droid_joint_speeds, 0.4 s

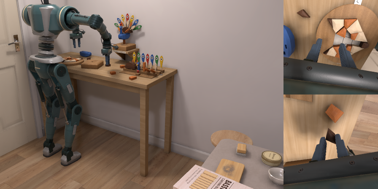R joints 82 104 -116 129 -111 64 -84, 229 -417 85, 0 0 -100, -91 -40 0, 23. L joints 73 30 -87 114 -106 91 -10, 371 71 143, 0 0 -100, -100 5 0, 43. Torso joints 479. Base. Camera -1414 -1844 643, 78 52 -36, 56 -83 0

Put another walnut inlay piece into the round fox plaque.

[-0.08, -0.77, 0.04, 0.40, -0.29, 0.22, 1.85, 0.82, 0.19, -0.35, 0.03, -0.87, 0.17, -0.03, -1.47, 0.61, 0.000, 0.000, 0.000, 0.000]
